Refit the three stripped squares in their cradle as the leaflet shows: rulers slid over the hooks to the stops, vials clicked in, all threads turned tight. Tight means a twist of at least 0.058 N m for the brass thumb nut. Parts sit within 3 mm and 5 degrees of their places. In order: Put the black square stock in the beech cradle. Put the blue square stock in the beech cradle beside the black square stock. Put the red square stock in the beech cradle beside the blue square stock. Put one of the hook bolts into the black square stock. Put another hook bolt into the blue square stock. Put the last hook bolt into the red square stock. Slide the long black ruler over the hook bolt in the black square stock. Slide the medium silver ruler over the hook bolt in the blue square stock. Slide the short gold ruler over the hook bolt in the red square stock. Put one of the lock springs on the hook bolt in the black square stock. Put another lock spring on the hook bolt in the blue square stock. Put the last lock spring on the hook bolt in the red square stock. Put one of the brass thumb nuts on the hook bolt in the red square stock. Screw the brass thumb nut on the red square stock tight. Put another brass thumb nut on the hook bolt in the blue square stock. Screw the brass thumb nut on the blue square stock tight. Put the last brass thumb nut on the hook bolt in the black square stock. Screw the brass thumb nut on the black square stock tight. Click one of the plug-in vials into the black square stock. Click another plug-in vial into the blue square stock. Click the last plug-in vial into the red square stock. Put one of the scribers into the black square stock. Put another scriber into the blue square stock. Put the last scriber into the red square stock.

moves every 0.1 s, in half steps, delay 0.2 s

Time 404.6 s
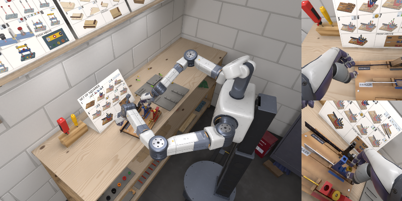C544 R489785531499600497409500540006t515531624i516560625m507545563r490543556l478542551e569709576 L455773487526591533596476490018t515469624i521436625m504437625r488436622l473434610e510722397

R497500495505598495500t501508498i501491497
R499500496505600495500e447518417
R500500498503592496500t501506498i501494498
R500500498502564498500t500502500i500498500
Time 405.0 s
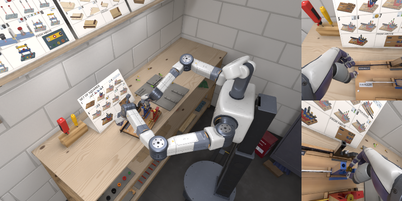C544 R489786530500600499450500587007t515530624i516560625m507545563r490543556l478542551e559712563 L454773487526591533596476490018t515469624i521436625m504437625r488436622l473434610e510722397

R500500500500522500500t500499500i500501500
R500502500500458500500t500497500i500503500e517482530
R500502502500406500500t501495500i500504500
R502502502500378500500t500496500
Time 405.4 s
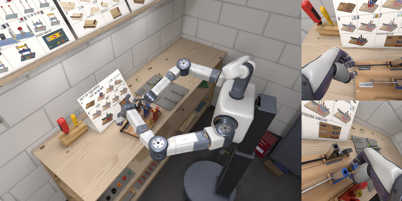C544 R488786530500600500466500594009t515529624i515562626m507545563r490543556l478542551e557713559 L454773487526591533596476490018t515469624i521436625m504437625r488436622l473434610e510722397

R502500502500372500500t500499500i499504500m500500502r500499502l500499501e562482589
R502500500500374500500m500497504r500497503l500499504
R500498500500376500500m499500505r500498506l500499503e560488568
R500500500498394502500m499500504r500499504l501498503e544482545
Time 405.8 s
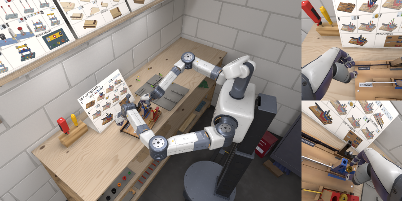C544 R489786530501600501408501539014t515526624i515567626m507544565r490541558l478541553e568709575 L455773487526591533596476490018t515469624i521436625m504437625r488436622l473434610e510722397

R500498500498414502500m500500502l501498503
R500498500498426502500m500501504r500500502l501499503
R498498502498436502500m500501504r500500502
R497498504498458502500r500500502l500500502
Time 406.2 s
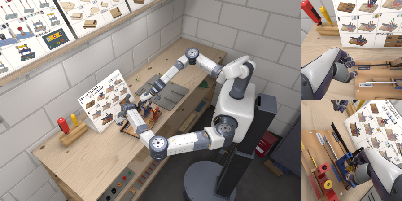C544 R489786530501600501403501477014t515526624i515568626m507543569r490540562l479539557e574707581 L455773487526591533596476490018t515469624i521436625m504437625r488436622l473434610e510722397

Rm500500502r500500502
R500500498m500500502r500500502
Rl500501501
Rm500500501
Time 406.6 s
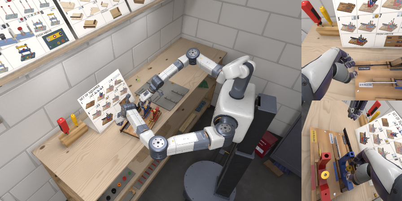C544 R489786530500600500408500460015t515526624i515568626m506544573r490540565l478538559e575709583 L454773487526591533596476490018t515469624i521436625m504437625r488436622l473434610e510722397

Rt500504500i501494499
R498502498500498500500
R499502496500510500500t500504500
R501502496500536498500t500501500e498512500
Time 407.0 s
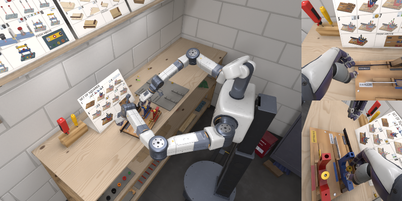C544 R489786530500600500409500460009t515529624i515563625m507544574r490540566l478539560e575709582 L454773487526591533596476490018t515469624i521436625m504437625r488436622l473434610e510722397

R503502496500558498500t500505499i500495499m500500498r500500498l501500498e498532502
R500502498500568500500t501506498i501494498m500500497r500500497
R498502502502580502500i501494499m500500497r500500497l501500497
R498502500502598500500t501506499m500500497r500500497
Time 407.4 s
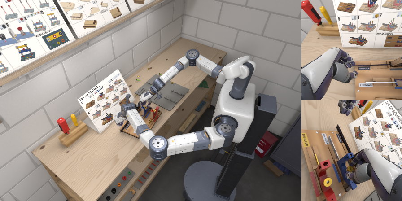C544 R489786529501600500401501490007t515531624i516561625m507544572r490540564l479539558e575713582 L455773487526591533596476490018t515469624i521436625m504437625r488436622l473434610e510722397

R500502498502614500500m500500497r500500497l500500498
R500502498500624500500m500500497r500500497l500500498e437516425
R500502498502628500500m500500497l500500498
R498502498502630498500e436522400
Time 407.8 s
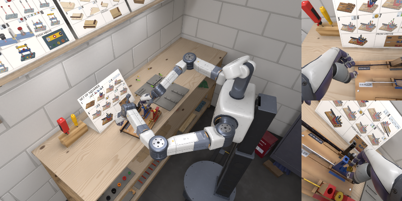C544 R489786530500600499418500558006t515531624i516561625m507544568r490540561l479540555e566715573 L455773487526591533596476490018t515469624i521436625m504437625r488436622l473434610e510722398

R500502498502610498500t501503499i500497499
R500502498500566498500t500501500i500499500m500500501r500500501l500500501
R502502498500504498500t500498500i500502500m500500502
R502498500500436498500t500495500i500503500e524480545 Le500502500
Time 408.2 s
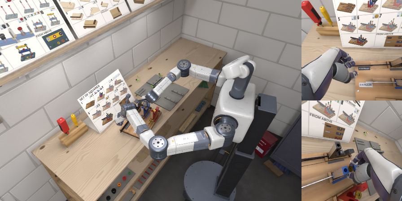C544 R488786529499600500475500597007t514531624i516562625m507544567r490540560l479540554e557720558 L454773487526591533596476490018t515469624i521436625m504437625r488436622l473434610e510722398

R502498502500392498500i500503500
R502498502500372500500i500503500e562470593
R502500500500372500500m500500502r500500502l500500502
R502498500500374500500t501500500m500499504r500501504l501499502
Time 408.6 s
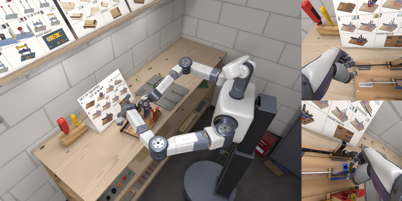C544 R488786529500600500427500568013t514526624i516565625m507544568r490540561l478540555e564716570 L455773487526591533596476490018t515469624i521436625m504437625r488436622l473434610e510722397

R500498500498384500500l501499503e552486557
R498498502498398502500i499501500m499499503r500500502l500500502e538480538
R500498502498414502500m499500502r500500502
R500498502498424502500t500502500i499498500m500501502l500500501
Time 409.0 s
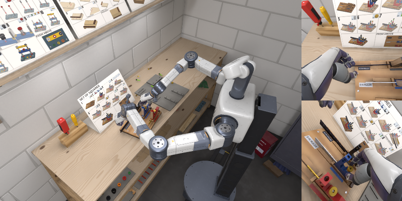C544 R489786529501600501400501497013t515526624i516567625m507543572r490540564l479539558e574713581 L455773487526591533596476490018t515469624i521436625m504437625r488436622l473434610e510722397

R498500500498444502500t500504500i500495500
R498500502498472502500t500504500
R500502500500510500500t500501500i500499500e502512502
R502502500500544500500t500504499i501495499m500500499r500500499e498518500
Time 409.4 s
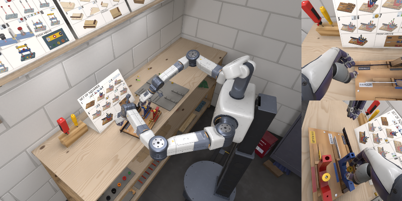C544 R489786529500600500408500460009t515530624i515563626m507544574r490540566l479539559e576713583 L454773487526591533596476490018t515469624i521436625m504437625r488436622l473434610e510722397

R500502498500566500500t500506499i501492498m500500497r500500497l501500498
R498500500500578500500
R498502500500594500500t501506498m500500497r500500497l501500497
R500502500500612500500t501507498m500500497r500500497
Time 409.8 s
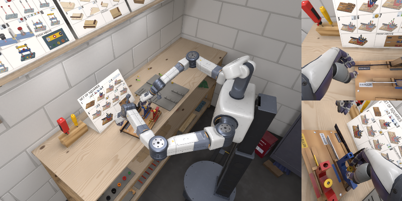C544 R489786529500600500400500495007t515531624i515561625m507544572r490540563l479539558e575716582 L455773487526591533596476490018t515469624i521436625m504437625r488436622l473434610e510722398

R500502498502626500500m500500497l500500497e436510429
R498500498502630500500m500500497r500500497
R498502498502630498500e431518401
R500502498502624498500t501505499i501495499m500500498l500501499
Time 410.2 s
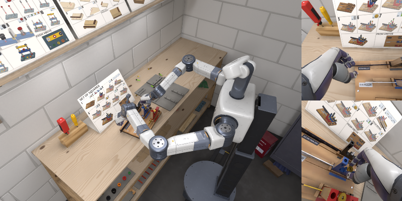C544 R489786530500600499426500568006t515531624i515561625m507544568r491540560l479539554e565718571 L455773487526591533596476490018t515469624i521436625m504437625r488436622l473434610e510722398

R502500498502584498500t500502500i500498500m500500501r500500501l500501500
R502500498500530498500t500499500i500501500l500500501
R500500500500460498500t501496500i500502500e517486530
R500498500500406498500t501496500i500503500
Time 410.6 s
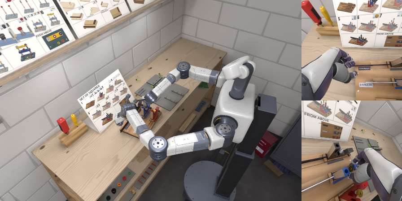C544 R489786529499600500475500597007t514531624i515562626m507544568r491540560l479540554e557722558 L454773487526591533596476490018t515469624i521436625m504437625r488436622l473434610e510722397

R502496502500376500500e556470592
R502500500500370500500t500499500i500503500m500500502r500500502l500500502
R502500500500370500500m500499503e567484584 Le500504500
R500498500500374500500m500499504r500500502
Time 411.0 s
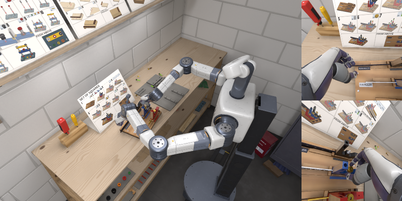C544 R489786529500600500418500558013t515527624i515565626m507544569r491540561l479539555e566718573 L455773487526591533596476490018t515469624i521436625m504437625r488436622l473434610e510722397

R500498502498390502500m499499503r500500502l500500502e546478547 Le500502500
R500498502498406502500m499500502
R500498502498420502500r499500502
R498498500498438502500t500504501i500495500m500501501r499500502l501500502
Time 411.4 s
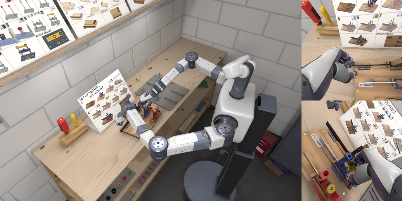C544 R489786529501600501401501487013t515527624i516567626m506543573r491540564l478539558e575715583 L455773487526591533596476490018t515469624i521436625m504437625r488436622l473434610e510723397

R498500502498464502500
R498500500500502500500t500504500m500500501r500500501
R500500500500540500500t500505499i500494499m500500499l500500499
R500500498500566500500t500502500i500499500m500500501l500500501
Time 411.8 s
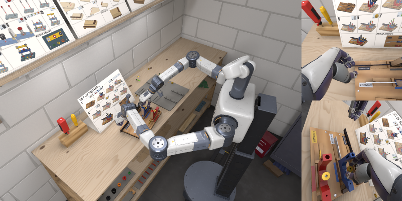C544 R489786530500600500408500462008t515530625i516563626m506544574r490540566l479539560e576715584 L454773487526591533596476490018t515469624i521436625m504437625r488436622l473434610e510722398

R500502500500580500500m500500501l500500501
R500504500500598500500m500500501
R500504500500614500500t501502499i500499499
R498502498500626500500t501502499e440514432
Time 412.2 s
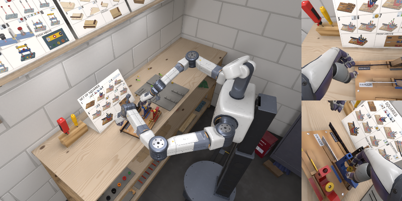C544 R489786530501600500401501511007t515531625i516562626m506544575r490540566l479539560e573715581 L455773487526591533596476490018t515469624i521436625m504437625r488436622l473434610e510722398

R498502498502630500500t501503499l500500499
R498500498502630498500e431520401
R500500498502622498500t501497499i499505499
R500500498502582498500t501496499
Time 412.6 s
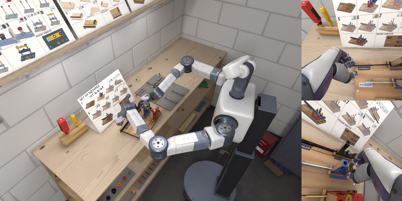C544 R489787530499600499443500582007t515531624i516563625m506544575r490540566l478539559e561719566 L455773487526591533596476490018t515469624i521436625m504437625r488436622l473434610e510723398

R502500498502532498500t501495500i499505500
R502500502500462498500t500497501i500502501e513484527
R502500502500406498500
R502500502500374500500e561472597
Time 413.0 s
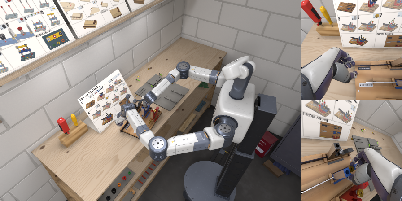C544 R488787529500600500467500595014t515526624i515568625m506544575r490540566l478539559e557721560 L454773487526591533596476490018t515469624i521436625m504437625r488436622l473434610e510723397

R502498500500370500500
R502498500500372500500e566484582
R500500500500374500500
R500500500498390502500e546480547 Le500502500
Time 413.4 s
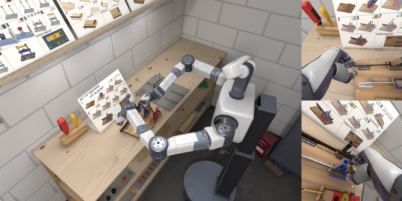C544 R489786529501600501408500539015t515526625i515568625m506544575r490540566l478539559e569716576 L455773487526591533596476490018t515469624i521436625m504437625r488436622l473434610e510723398

R500500500498408502500
R500498502498422502500
R498498500498436502500t500506500i500495500
R498498502498462502500
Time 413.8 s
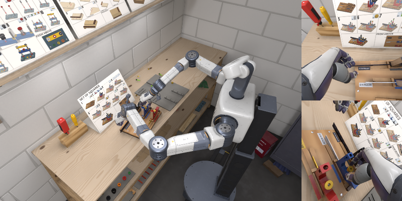C544 R489787529500600501403501475015t515526625i515568625m506544575r490540566l478539559e575714583 L455773487526591533596476490018t515469624i521436625m504437625r488436622l473434610e510723397

R498500500498498500500t500502500i500497500
R502502500500536498500t500505499i500495499m500500498r500500499e498496498
R500500498500562498500t500508498i501493498m500500497r500500497l501500497
R500500498500576500500m500500497
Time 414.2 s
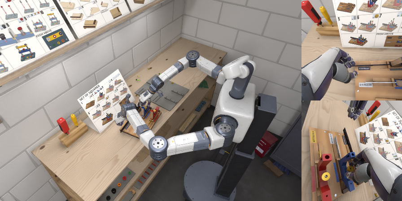C544 R489787530501600500405501468008t515530625i515563625m506544574r490540566l478539559e576714584 L454773487526591533596476490018t515469624i521436625m504437625r488436622l473434610e510723398

R498498500500594502500t501507498i501494498m500500497r500500497
R498500500502610502500t502507498m500500497r500500497l501501498
R498500500502622500500m500500497l501501498e441506434
R498498498502630500500m500500497r500500497l500500498
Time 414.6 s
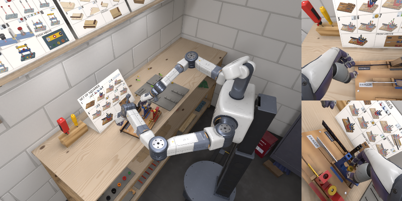C544 R489787530500600499404500527006t514532624i516562625m506544570r490540562l479539556e571716579 L455773487526591533596476490018t515469624i521436625m504437625r488436622l473434610e510723398

R498498498502632500500m500500497r500501498l500500498e431514403
R500500498502628498500t502506499i500495499
R502500498500594498500t501502500i500498500m500500501r500500501l501500500
R502500498t500499500i500501500l500500501
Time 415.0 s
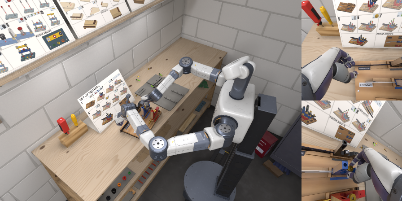C544 R488786529499600499457500590006t514532624i515562625m507544567r490540559l479540553e559719562 L454773487526591533596476490018t515469624i521436625m504437625r488436622l473434610e510723398

R500498500500474498500t500497500i500502500e507486516
R500500502500414498500t500497500i500503500l500500501
R502500502500380500500
R504500503500370500500t500497500m500500502r500500502l501500502e567478596
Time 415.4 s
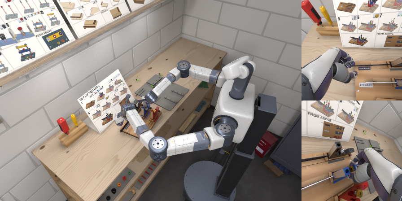C544 R488786529500600500454500589009t514530624i515565625m507544568r490540560l478540554e559718563 L454773487526591533596476490018t515469624i521436625m504437625r488436622l473434610e510723398

R502498500500370502500t501498500i500501500m500499503l500500502
R500500500500372500500t501498500m500499504r500500502l500500503e562488571
R500500498500388502500r500500502e548482550
R498498500498406502500i499501500m500500502r500500502
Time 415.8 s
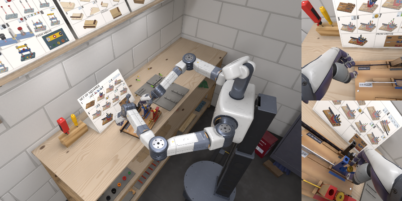C544 R489787529501600501403501522012t515527624i516566625m507543571r490540562l478540557e571715579 L455773487526591533596476490018t515469624i521436625m504437625r488436622l473434610e510723397

R500500500498420500500m500501502r500500502l500500501
R497498504498434502500r500500502l500500501
R496498501497460504500
R498498502498484502500
